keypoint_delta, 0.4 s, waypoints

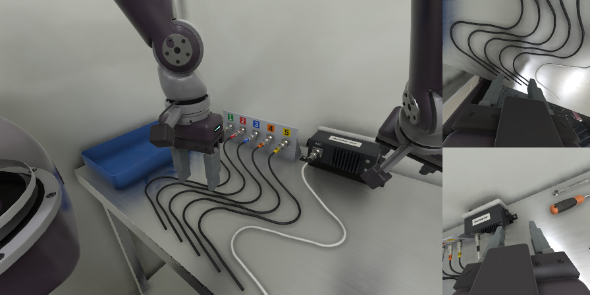R 314 240 350, 42 70 58, 67 19 -72, 54. L -58 259 345, 0 100 1, 89 0 -45, 53. Base. Camera 373, -3 50 87, 100 6 0

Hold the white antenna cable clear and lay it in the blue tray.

R496516520459468525449498554 L522519478494500506508501494 B500500500
